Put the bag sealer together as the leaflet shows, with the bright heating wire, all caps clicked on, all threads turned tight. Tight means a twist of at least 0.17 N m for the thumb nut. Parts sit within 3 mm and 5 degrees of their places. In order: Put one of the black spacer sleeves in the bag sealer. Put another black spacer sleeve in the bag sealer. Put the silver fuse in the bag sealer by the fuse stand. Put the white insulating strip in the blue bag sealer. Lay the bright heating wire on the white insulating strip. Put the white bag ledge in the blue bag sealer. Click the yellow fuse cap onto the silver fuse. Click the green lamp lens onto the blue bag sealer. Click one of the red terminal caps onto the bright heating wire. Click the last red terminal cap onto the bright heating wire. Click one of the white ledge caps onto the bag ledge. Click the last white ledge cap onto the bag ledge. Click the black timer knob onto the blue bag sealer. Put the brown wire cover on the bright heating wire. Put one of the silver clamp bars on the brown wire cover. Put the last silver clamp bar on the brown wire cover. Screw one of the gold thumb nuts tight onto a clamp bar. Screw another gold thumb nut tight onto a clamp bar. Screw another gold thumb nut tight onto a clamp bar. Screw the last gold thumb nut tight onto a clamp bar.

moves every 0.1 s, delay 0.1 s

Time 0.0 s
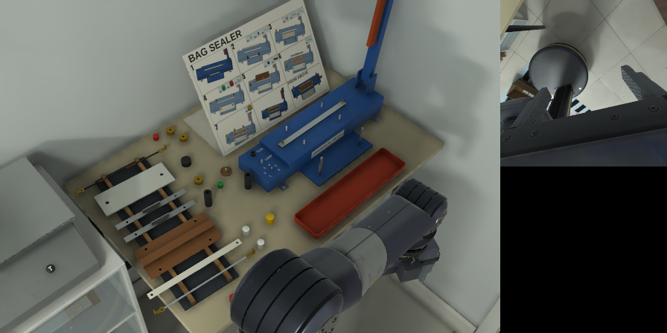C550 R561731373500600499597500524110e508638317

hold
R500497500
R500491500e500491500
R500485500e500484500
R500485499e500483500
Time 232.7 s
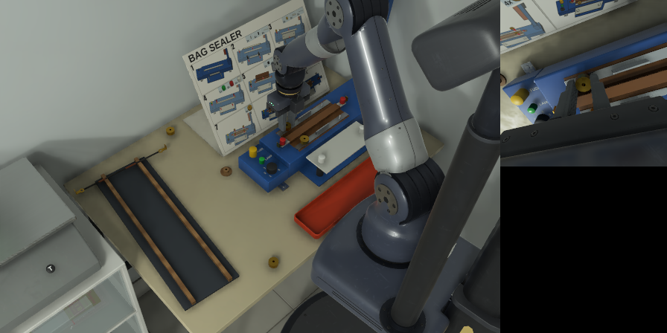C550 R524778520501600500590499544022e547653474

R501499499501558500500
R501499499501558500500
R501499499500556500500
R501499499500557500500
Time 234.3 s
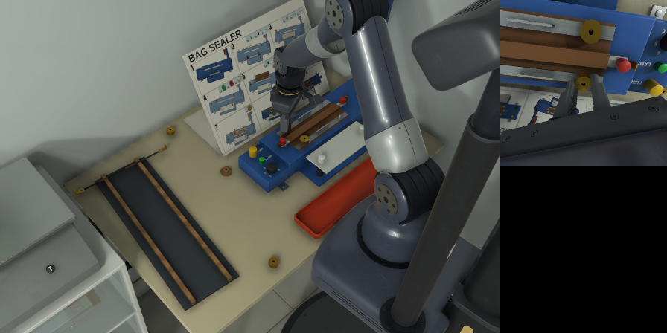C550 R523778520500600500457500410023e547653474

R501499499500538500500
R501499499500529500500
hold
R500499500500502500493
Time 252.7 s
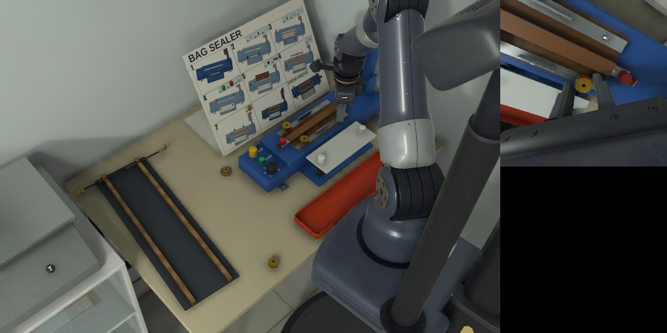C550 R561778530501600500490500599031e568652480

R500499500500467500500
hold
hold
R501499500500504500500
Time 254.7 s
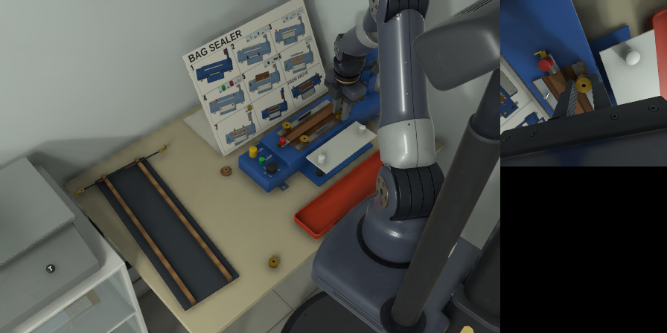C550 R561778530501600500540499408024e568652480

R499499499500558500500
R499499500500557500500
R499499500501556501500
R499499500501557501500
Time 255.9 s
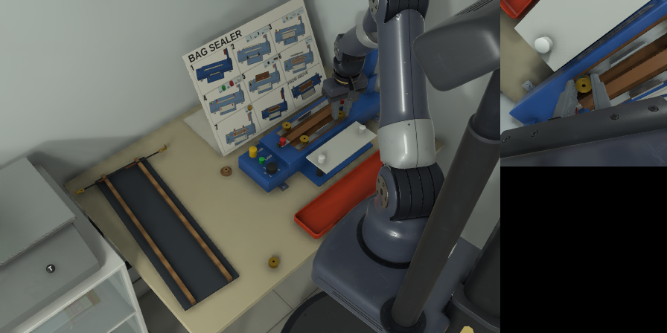C550 R561778530501600499407501462026e568652480

hold
hold
R501500499500495500500
R501500499500476500500
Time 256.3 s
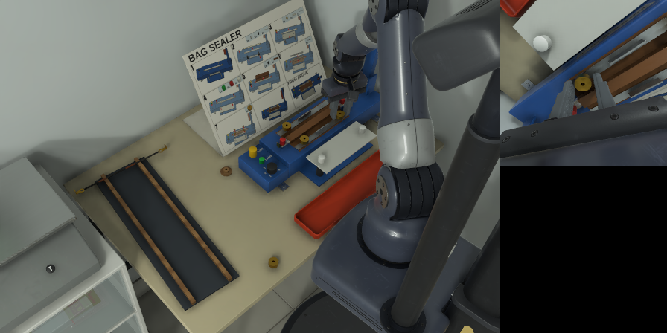C550 R561778530501600500409501460031e568652480

R500499499500455500500
R500499499500445500500
R500499499499443500500
R500500500499443500500
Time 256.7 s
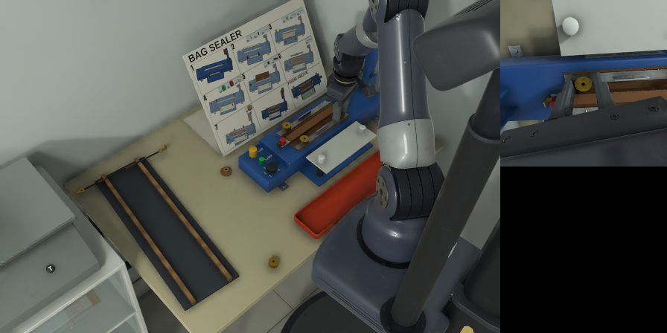C550 R561778530501600500460500408031e568652480

R500500500500442500500
R501500499501443500500
R500499499500444500500
R500499500500443500500
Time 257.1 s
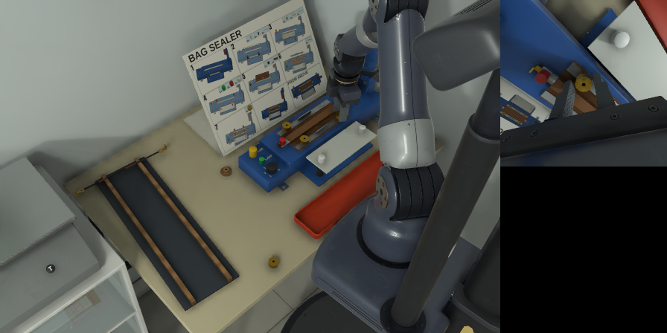C550 R561778530501600500544500410031e568652480

R500500500500444500500
R501500499500443500500
R500499499500443500500
R500499500500443500500
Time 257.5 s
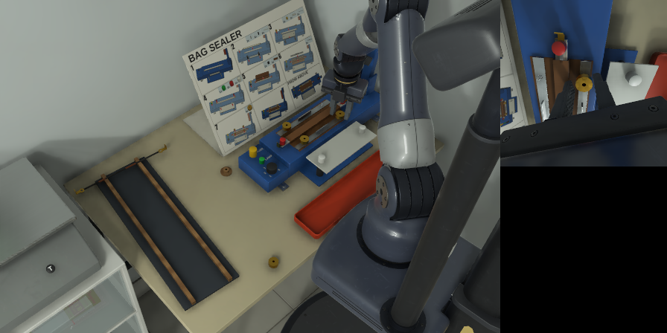C550 R561778530500600500597500475031e568652480

R500500500500444500500
R501500499500444499500
R501499499500443499500
R500499499500443500500
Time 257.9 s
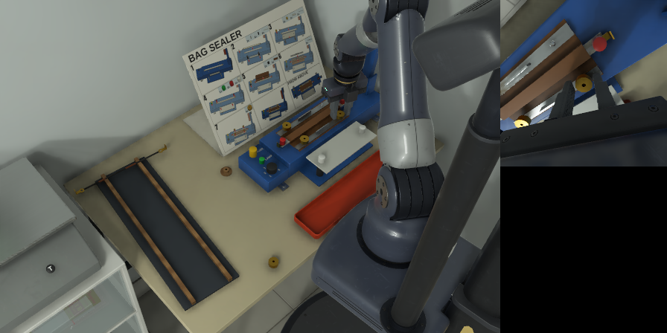C550 R561778530501600500583499556031e568652480

R500499500500443500500
R500500500500443500500
R500500499500443500500
R500500499500443500500
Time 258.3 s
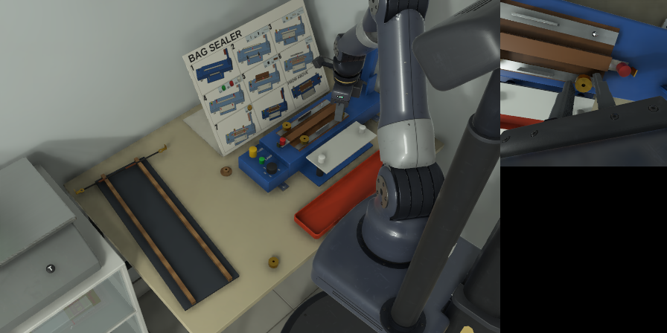C550 R561778530501600500511500599031e568652480

R500499500500448500487
R500499500500467500500
R501499499500488500500
hold
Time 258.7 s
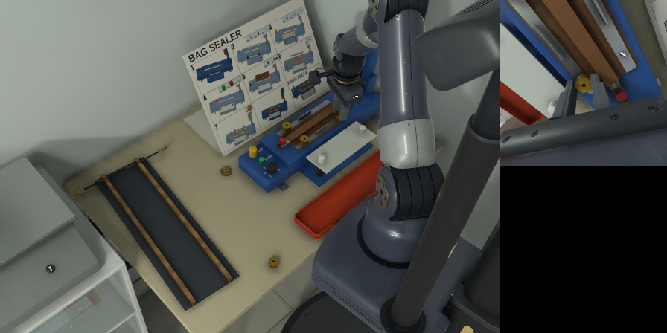C550 R561778530501600500461501592024e568652480

R501499500500504500500
R500499500500524500493
R500499500501546500504
R501499500501555500500
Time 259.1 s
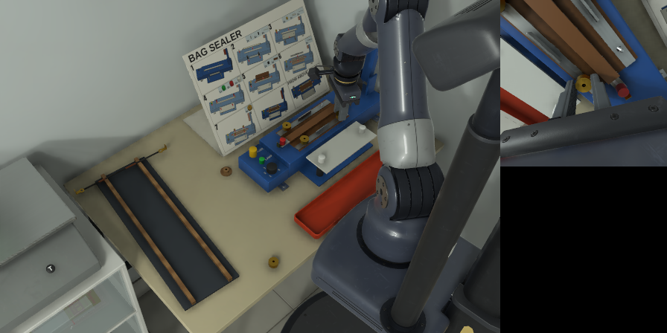C550 R561778530501600500495500600024e568652480

R501499500500557500500
R501499500500556500500
R500499499500556500500
R500499499500556500500
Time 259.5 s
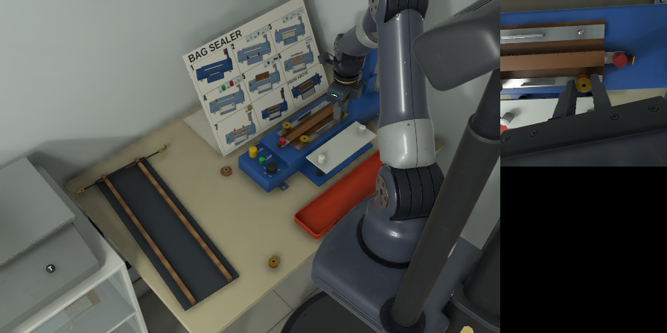C550 R561778530501600500572500569024e568652480

R500499499500557500500
R500499499500557500500
R500499499500556500500
R500499499500556500500
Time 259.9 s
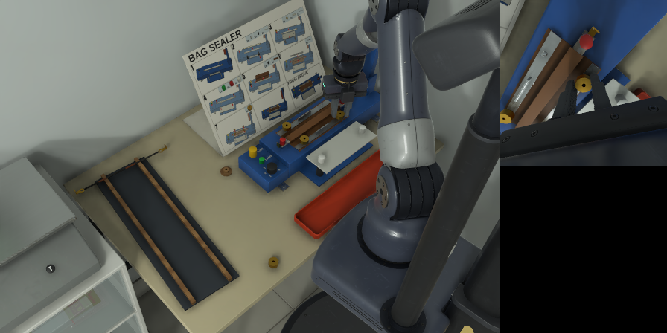C550 R561778530501600500600499491024e568652480

R500499499500557500500
R500499499500558500500
R499499499500558500500
R499499499500557500500
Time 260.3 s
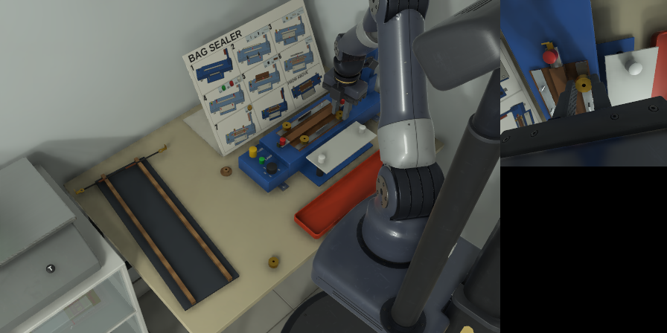C550 R561778530501600500558499418024e568652480

R499499499500557500500
R499499499501557500500
R499499500501557500500
R499499500500557501500
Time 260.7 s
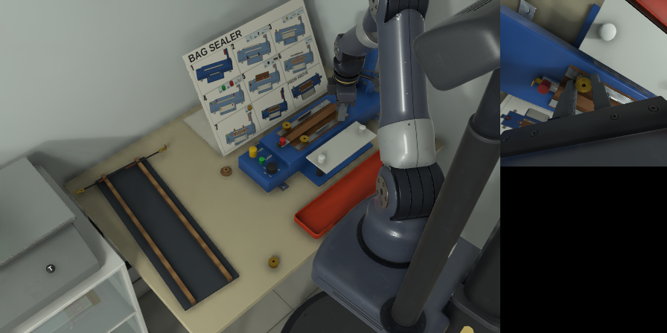C550 R561778530501600500477500403024e568652480

R499499500501557501500
R499499500501556500500
R499499500500553500500
R499499500500534500500
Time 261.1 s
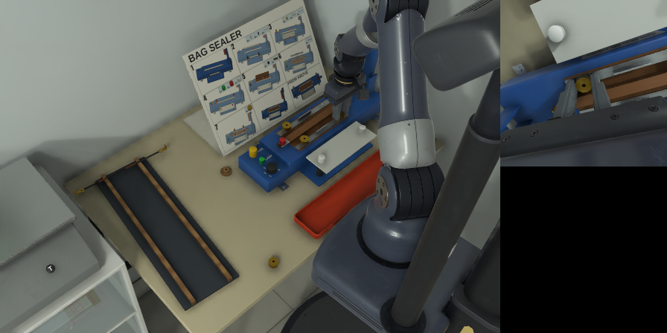C550 R561778530501600499412501452024e568652480

hold
hold
R499499501501500500500
hold
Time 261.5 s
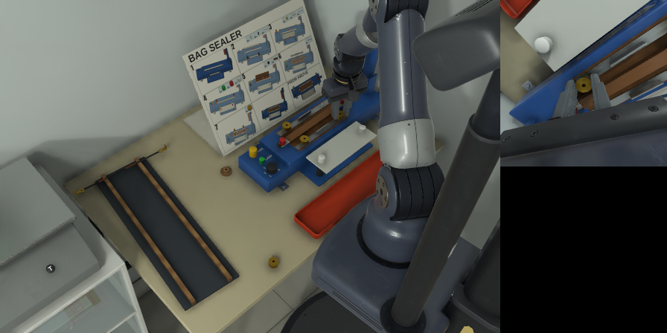C550 R561778530501600499407501462024e568652480

hold
R499499501501499500510
R499499501501499500507
hold
hold
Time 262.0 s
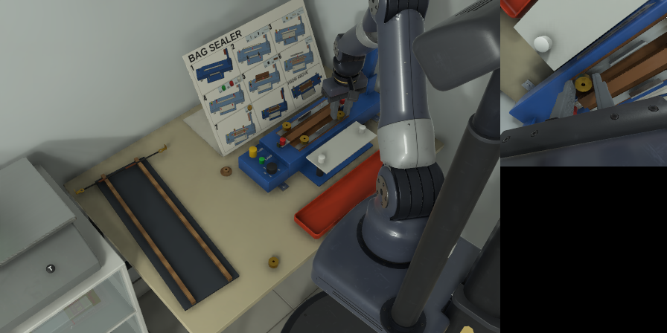C550 R561778530501600500408501462034e567652480

R501499499500496500500
R501499499500476500500
R500500499500455500500
R500500499500446500500
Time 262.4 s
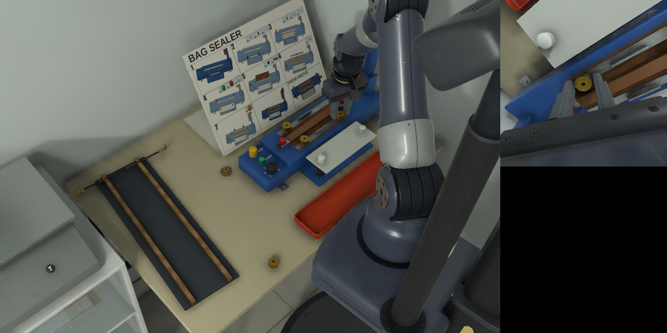C550 R561778530501600500420501441031e568652480

R500500499500444500500
R500499500500444500500
R500499500500444500500
R501500499500443500500
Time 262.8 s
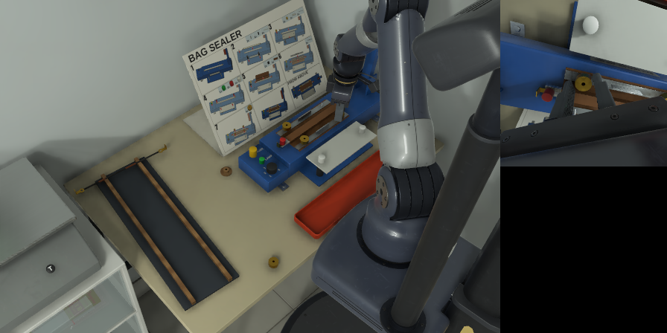C550 R561778530501600500491500400031e568652480

R501500499500443500500
R500499499500444500500
R500499500500444499500
R500500500500443499500
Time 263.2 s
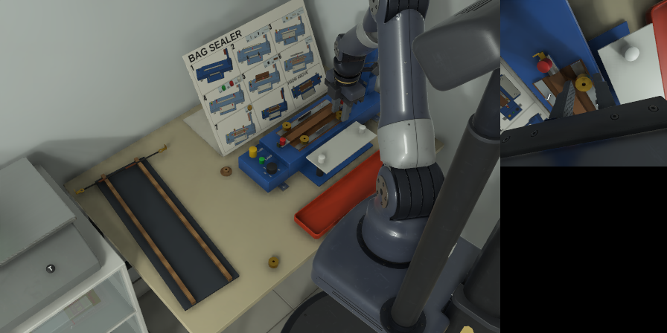C550 R561778530500600500569500428031e568652480

R500500499499444500500
R500499499499444500500
R501499500500443500500
R500500500500444500500
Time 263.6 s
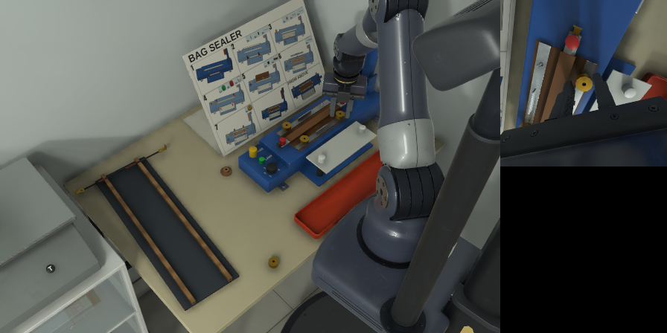C550 R561778530501600500600499505031e568652480

R500500499500444500500
R500499499500443500500
R501499500500444500500
R500500500500443500500
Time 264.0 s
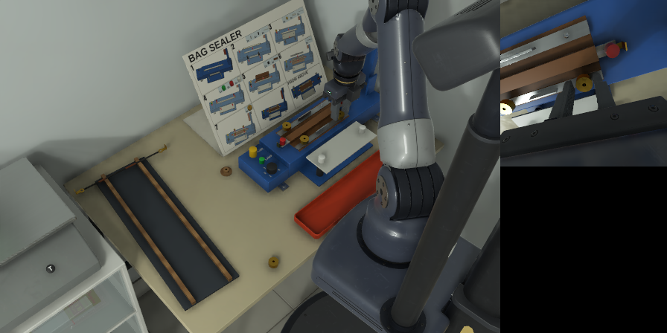C550 R561778530501600500562500578031e568652480

R500500499500445500500
R500499499500445500500
R501499500500444500500
R500500500500443500500
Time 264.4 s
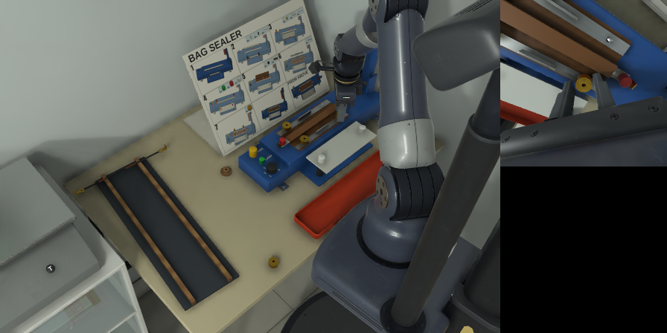C550 R561778530501600500483500599031e568652480

R500500499500447500487
R500499499500468500500
R500499500500488500500
R500499500
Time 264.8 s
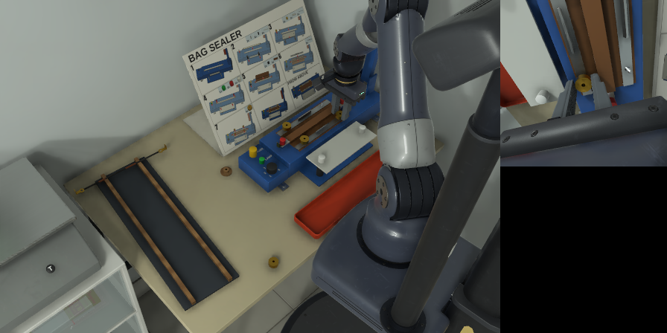C550 R561778530501600499430501571023e568652480

R500499500501504500500
R500499500501526500495
R500499500500548500500
R500499500500558500500
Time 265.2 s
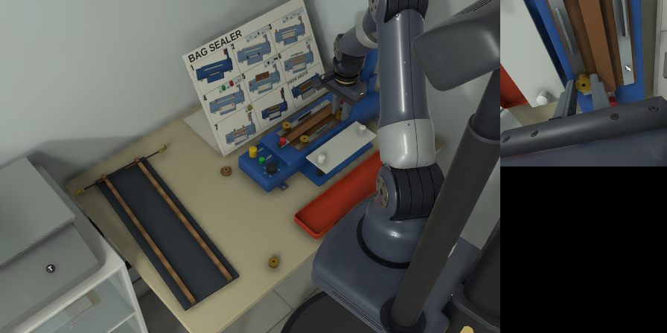C550 R561778530501600500449501586022e568652480

R500499500500560500500
R500499500501559500500
R500499500501559500500
R500499500500559500500
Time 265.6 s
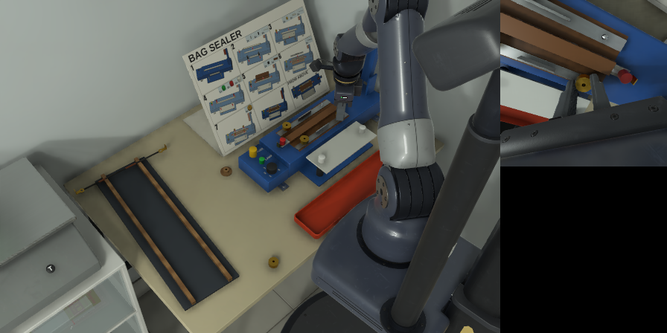C550 R561778530501600500536500593022e567652480

R500499500500559501500
R500499499501560501500
R500499499501559500500
R500499499500559500500
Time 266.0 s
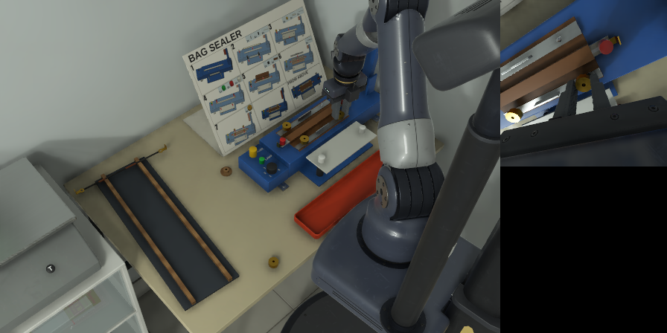C550 R561778530501600500595499531022e568652480

R500499499500560500500
R500499499500560501500
R500499499500560501500
R499499499500559500500
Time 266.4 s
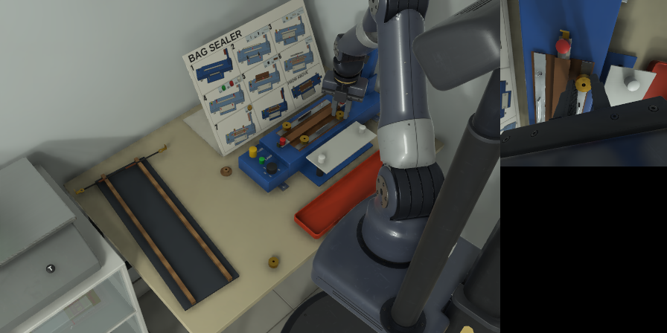C550 R561778530501600500583499445022e568652480

R499499499500560500500
R499499499500559501500
R499499500501559501500
R499499500501560500500
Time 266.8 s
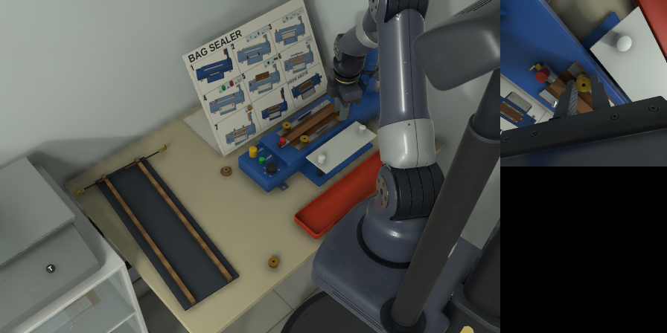C550 R561778530501600500509500400023e568652480

R499499500500557500500
R500499500500536500500
hold
R501499499501503500493
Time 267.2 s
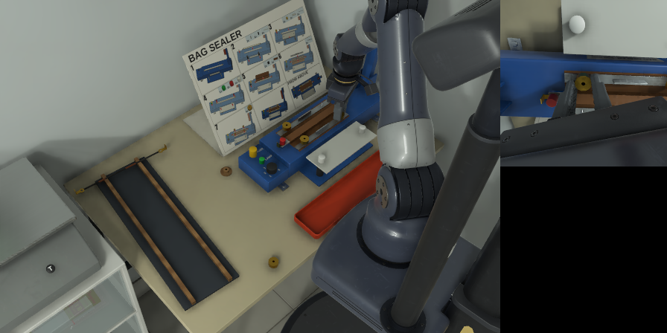C550 R561778530501600500448500415024e567652480

hold
hold
R500499499500500500500
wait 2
R500499499500517500500
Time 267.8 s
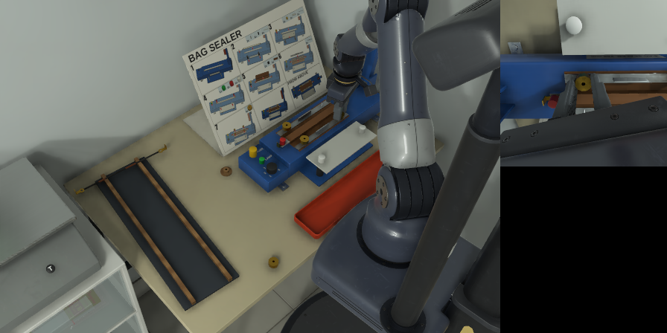C550 R561778530501600500447501415024e568652480

R500499499500531500500
R500499499500523500500
R500499499500509500500
hold
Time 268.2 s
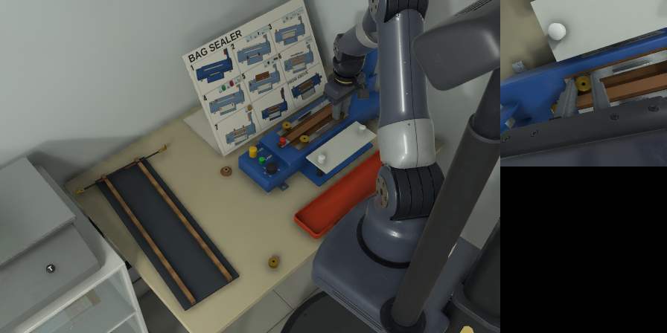C550 R561778530501600500424501435023e567652480

hold
R500499499500517500500
R500499499500531501500
R500500499500523501500
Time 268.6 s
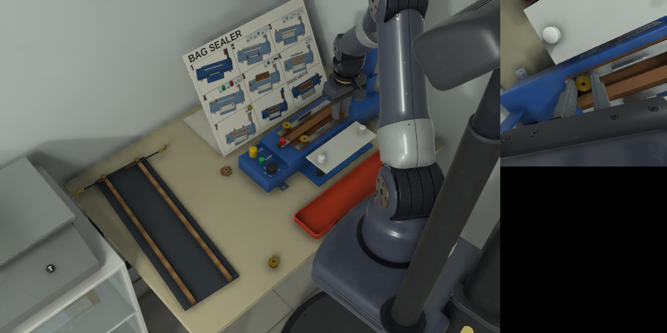C550 R561778531501600500411501454024e568652480

R500500499500510500500
hold
hold
R500500499500500500510
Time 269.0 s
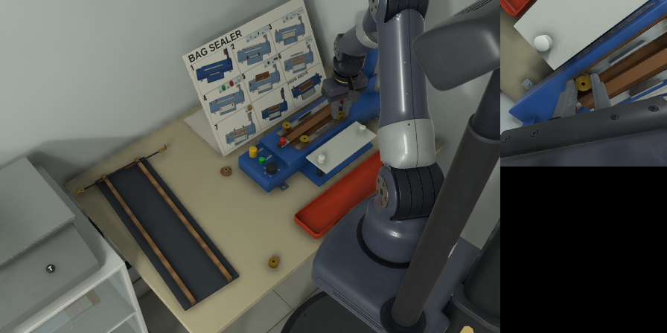C550 R561778530501600500408501462024e568652480

R500500499500500500507
hold
hold
R500497499
R500485498
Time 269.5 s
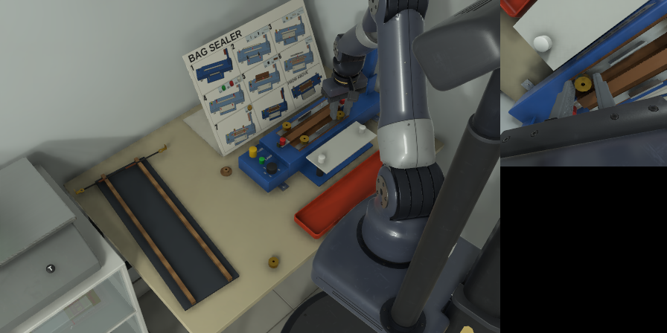C550 R561778530501600500408501462031e568652479

R498473495500498500500
R490469483500491500500
R482473470500483500500
R477486461500473500500
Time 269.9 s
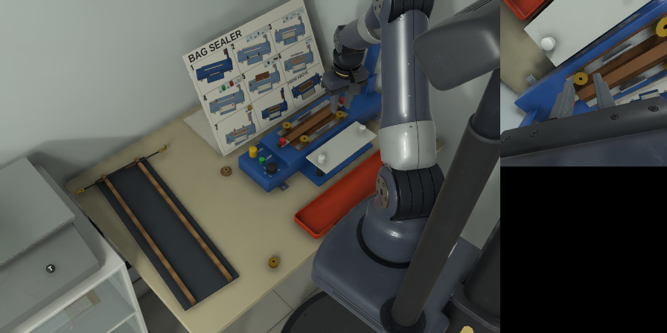C550 R558768525501600500412501453031e567644468

R476499459499466500509
R477506461499462500500
R479508464500462500500
R479508465500462500500
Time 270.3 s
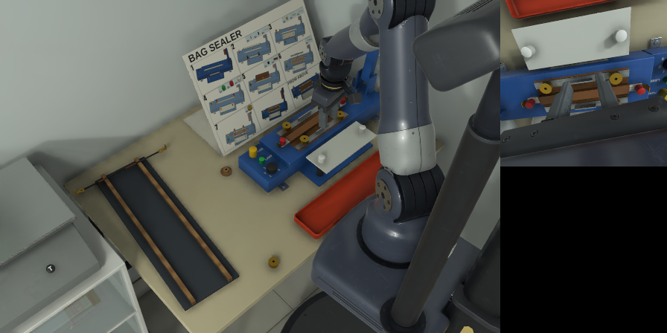C550 R547767509501600500447501415040e562640460

R479507465499462500500
R479507465499462501500
R480507465500463501500
R481508464500462500500
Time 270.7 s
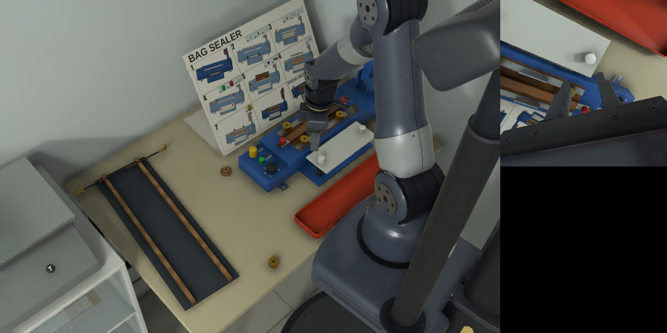C550 R538771493501600500502500400040e556638455

R482508464499462500500
R483507463499462500500
R484507463500463501500
R485507462500462501500
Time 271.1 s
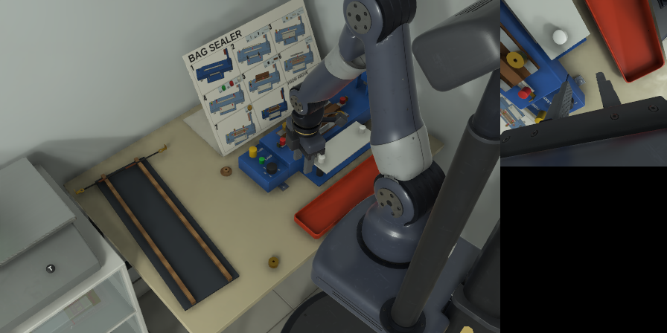C550 R529774477501600501557500418040e550638450

R487507462499462500500
R488508460499462500500
R488508460499462500500
R488507461499462500500
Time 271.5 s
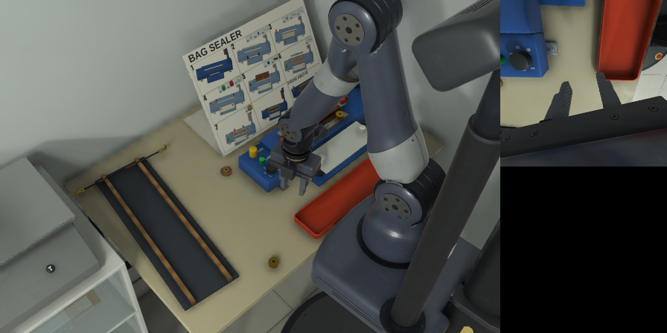C550 R523778460501600501593500463040e543639443

R489508461500462500500
R488508459500463500500
R487509455499464500500
R486510452499471500500
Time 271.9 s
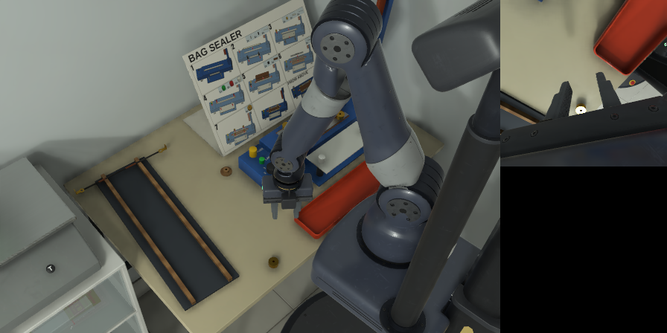C550 R517781442501600501598499519040e534641433

R486512452499479500500
R490513463499489501500
R494513478499497501500
R496508490
